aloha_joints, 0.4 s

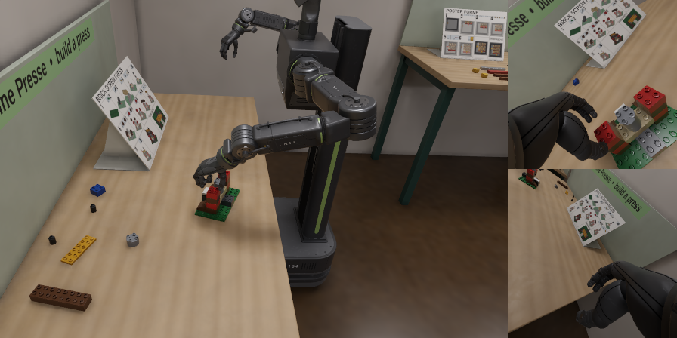R joints 97 119 -86 122 112 -68 -33, 310 -439 202, 0 0 -100, 82 57 0, 40, tips 13 13 105, 20 65 105, 5 65 105, -9 34 55, -18 33 50. L joints 75 107 -90 110 107 -42 -26, 375 474 103, -2 -3 -100, -94 35 1, 40, tips 12 -12 104, 20 -65 105, 6 -65 105, -9 -34 51, -19 -34 46. Torso joints 618. Base. Camera 361 1317 737, -10 -82 -56, -99 7 8
[1.306, 1.871, -1.564, 1.927, 1.867, -0.730, -0.460, 0.50, 0.012, -0.012, 0.104, 0.020, -0.065, 0.105, 0.006, -0.065, 0.105, -0.009, -0.034, 0.051, -0.019, -0.034, 0.046, 1.690, 2.069, -1.501, 2.133, 1.953, -1.194, -0.579, 0.49, 0.013, 0.013, 0.105, 0.020, 0.065, 0.105, 0.005, 0.065, 0.105, -0.009, 0.034, 0.055, -0.018, 0.033, 0.050, 0.618, 0.000, 0.000, 0.000]

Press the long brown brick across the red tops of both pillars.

[1.365, 1.674, -1.467, 1.642, 2.013, -1.040, -0.798, 0.49, 0.013, -0.013, 0.104, 0.020, -0.066, 0.105, 0.006, -0.066, 0.105, -0.009, -0.034, 0.056, -0.018, -0.034, 0.049, 1.690, 2.070, -1.501, 2.133, 1.953, -1.194, -0.579, 0.49, 0.013, 0.013, 0.105, 0.020, 0.065, 0.106, 0.005, 0.066, 0.106, -0.009, 0.034, 0.055, -0.017, 0.033, 0.049, 0.618, 0.000, 0.000, 0.000]
